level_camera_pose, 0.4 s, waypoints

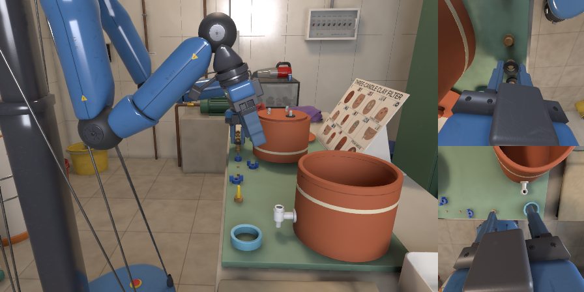R 75 196 627, 35 94 1, 13 -4 -99, 62. L 73 377 1138, 0 100 0, -95 0 31, 31. Base. Camera 1223, 0 33 94, 100 1 0
R519549407535594501513496401062 L518594534500600500405500531031 B500500500

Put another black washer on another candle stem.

L526555533517599502406516531028
